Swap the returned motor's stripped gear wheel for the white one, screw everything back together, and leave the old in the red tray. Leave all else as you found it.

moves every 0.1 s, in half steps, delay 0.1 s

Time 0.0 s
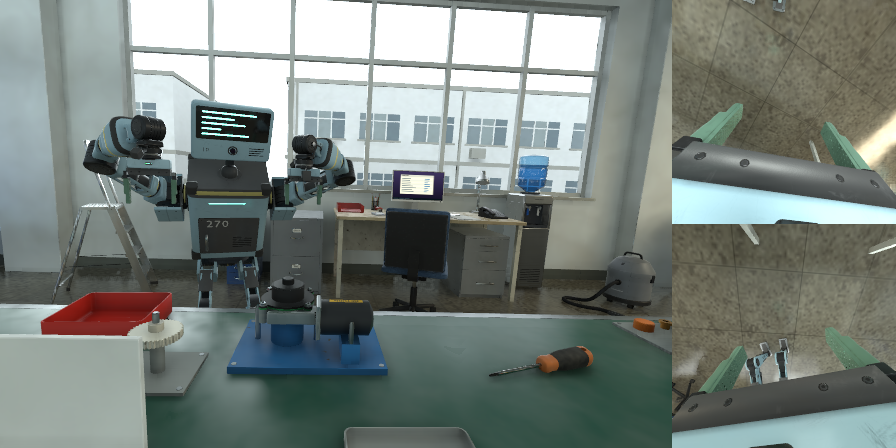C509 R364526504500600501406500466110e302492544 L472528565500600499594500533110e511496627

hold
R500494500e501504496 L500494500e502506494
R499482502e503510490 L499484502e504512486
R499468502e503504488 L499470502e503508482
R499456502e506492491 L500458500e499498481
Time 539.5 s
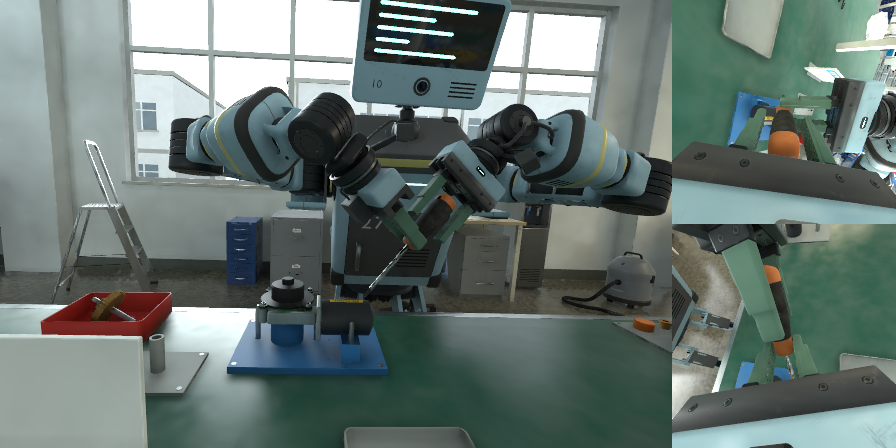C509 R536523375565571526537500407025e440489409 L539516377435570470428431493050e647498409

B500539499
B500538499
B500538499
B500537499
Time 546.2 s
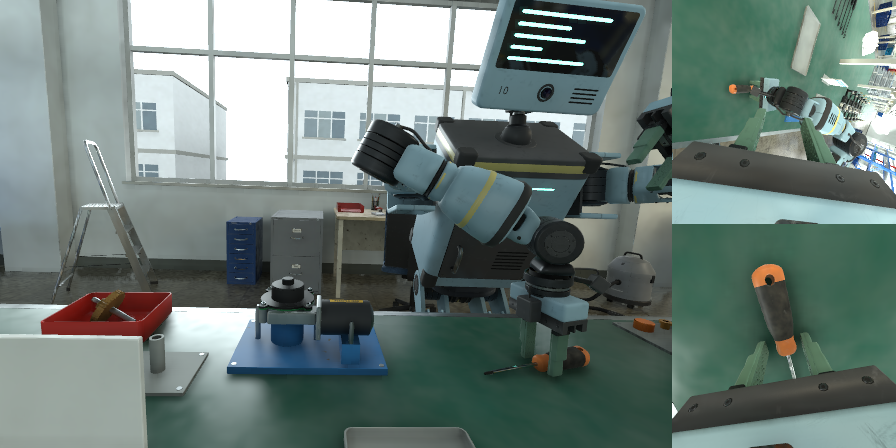C509 R593576384505600502525500403046e524488405 L627493389435570471428431494050e731488421

hold
hold
hold
R500502500
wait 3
R499470502500500500505
R499438502500500500512
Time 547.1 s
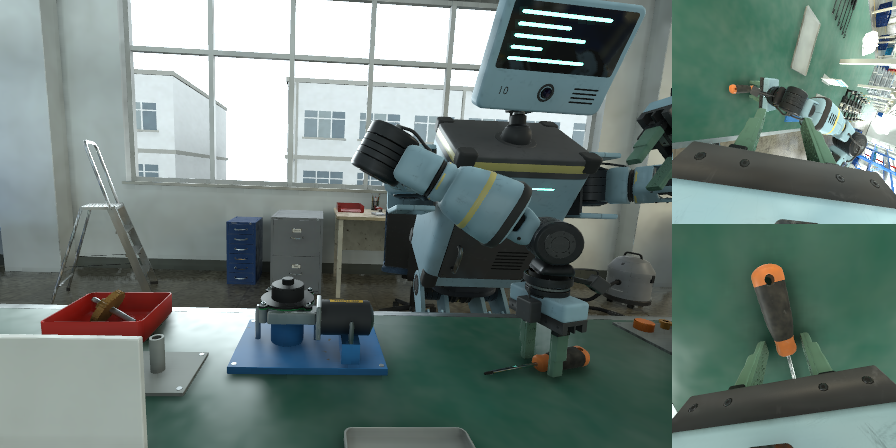C509 R593576384505600502525500403046e524488405 L627493389435570471428431494050e731488421

R500412500
R501400502500500500508
R502394501
R502398501500500500504e495448519
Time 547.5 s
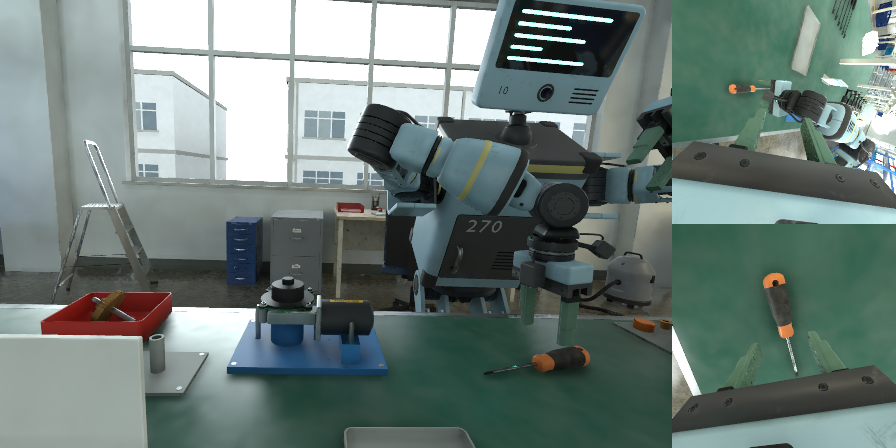C509 R593558384505600501525500403066e521479408 L627493389435570471428431494050e731488421

R502414501e497454518
R499436502
R500466500
hold
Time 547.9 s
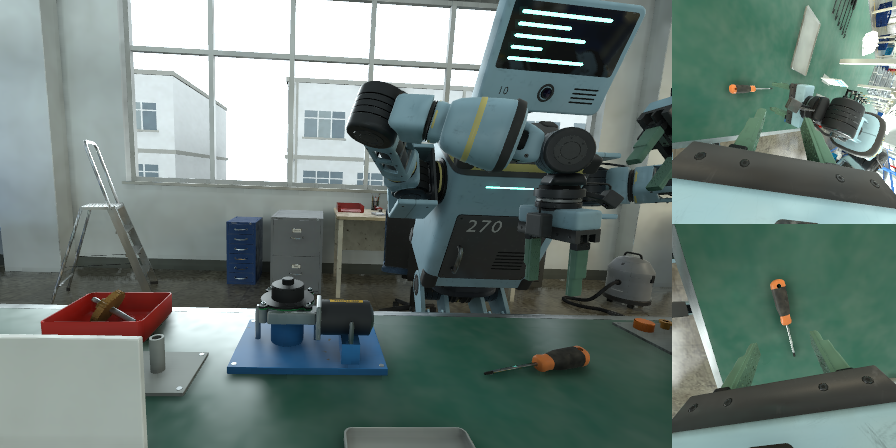C509 R593540384505600501525500403070e520470412 L628493389435570471428431494050e731488421

hold
hold
hold
hold
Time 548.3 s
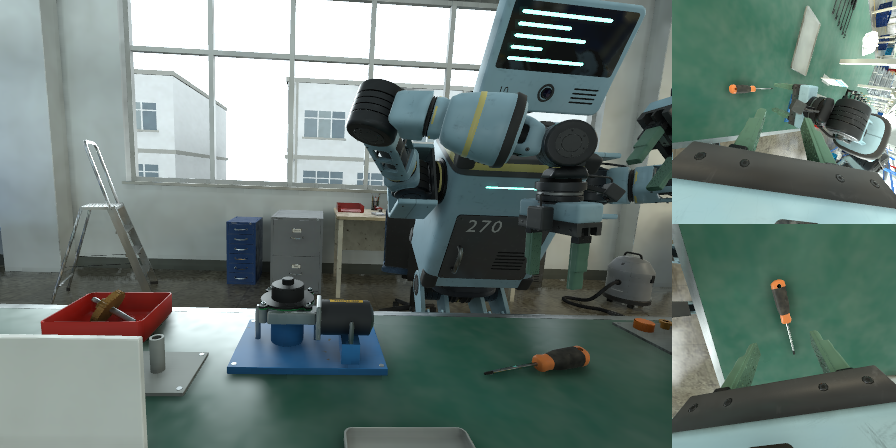C509 R593538384505600501525500403070e520469412 L627493389435570471428431494050e731488421

hold
hold
hold
hold
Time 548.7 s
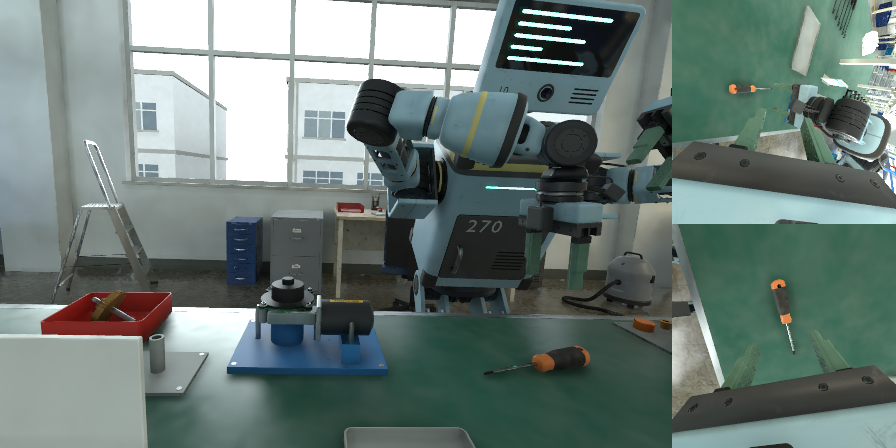C509 R593538384505600501525500403070e520469412 L627493389435570471428431494050e731488421

hold
hold
hold
hold
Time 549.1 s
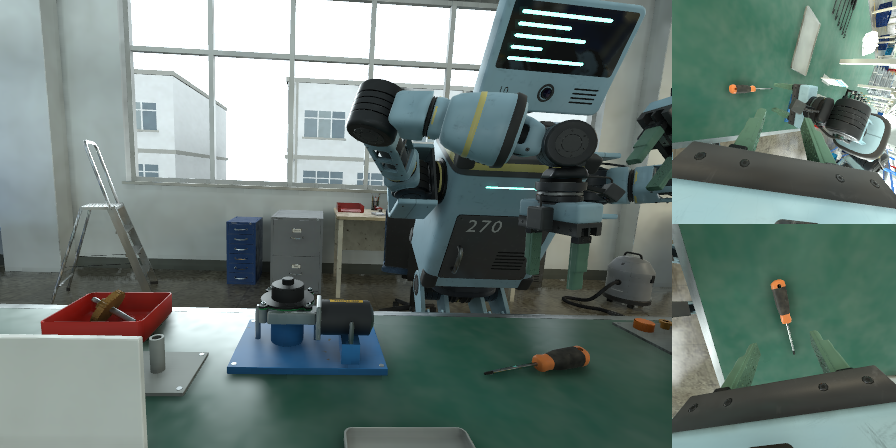C509 R593538384505600501525500403070e520469412 L627493389435570471428431494050e731488421

done
